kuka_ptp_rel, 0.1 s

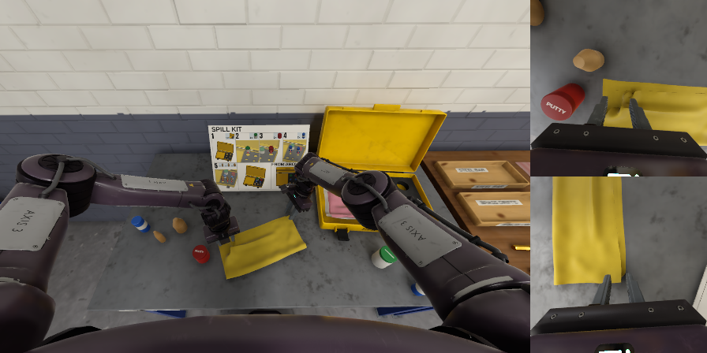R joints 66 0 -130 21 -49 46 17, 538 -102 33, -24 30 -92, 91 40 -11, 26. L joints 75 29 -122 89 -51 -13 -9, 419 146 52, 0 0 -100, 37 -93 0, 38. Torso joints 944. Base. Head 0 52. Camera 134 1 798, 62 0 -79, 0 -100 0

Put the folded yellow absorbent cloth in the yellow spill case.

R: PTP_REL {A1 0.72, A2 1.93, A3 3.13, A4 3.28, A5 -0.88, A6 -3.87, A7 -0.41}
L: PTP_REL {A1 0.72, A2 0.25, A3 0.48, A4 0.96, A5 -0.97, A6 0.08, A7 0.61}
